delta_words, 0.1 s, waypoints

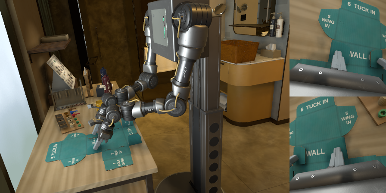R -351 619 1137, -51 83 -22, -29 7 95, 0. L -310 619 981, -55 84 -5, -20 -7 98, 0. Base. Camera 641, -3 35 94, 100 9 0

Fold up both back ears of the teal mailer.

R up 11 away 4 tipaway 0 open 1 L right 1 up 12 near 3 tipaway 0 B500500500
